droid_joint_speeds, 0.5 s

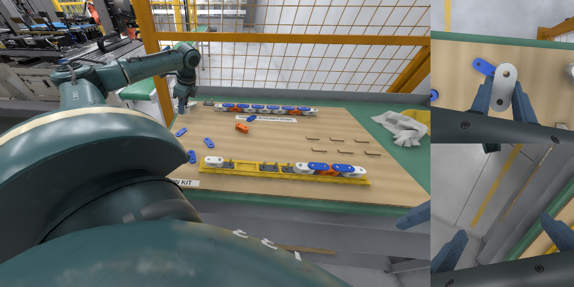R joints 98 40 -84 114 -79 98 -105, 394 -134 178, 0 0 -100, 0 100 0, 110. L joints 63 90 -61 94 79 -102 -51, 339 582 116, -14 21 -97, 81 59 1, 27. Torso joints 366. Base. Head 50 44. Camera 82 63 458, 46 55 -69, 77 -64 0

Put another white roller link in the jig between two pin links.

[0.00, 0.00, 0.00, 0.00, 0.00, 0.00, 0.00, 0.00, 0.18, -0.48, -0.09, 0.39, 0.07, -0.28, 0.94, 1.00, 0.001, 0.000, 0.000, 0.000, 0.00, 0.00]
